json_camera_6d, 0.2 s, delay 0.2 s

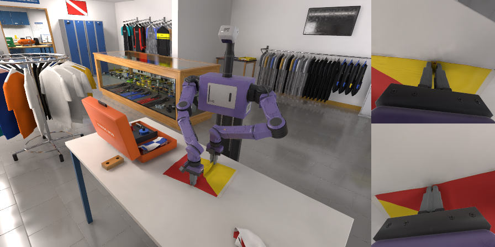R 42 323 1141, -2 91 41, -83 -24 50, 3. L 177 243 1324, -3 91 41, 83 25 -50, 12. Base. Camera 776, 2 -91 -41
{"right": {"position": [0.042, 0.323, 1.141], "rotation": [-0.555, 0.331, -0.763, -0.832, -0.244, 0.499], "gripper": 0.003}, "left": {"position": [0.177, 0.243, 1.324], "rotation": [0.558, -0.326, 0.764, 0.830, 0.249, -0.500], "gripper": 0.012}, "base": [0.000, 0.000, 0.000]}

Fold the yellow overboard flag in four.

{"right": {"position": [0.042, 0.301, 1.133], "rotation": [-0.555, 0.331, -0.763, -0.831, -0.245, 0.499], "gripper": 0.003}, "left": {"position": [0.178, 0.222, 1.316], "rotation": [0.557, -0.327, 0.763, 0.830, 0.249, -0.499], "gripper": 0.007}, "base": [0.000, 0.000, 0.000]}
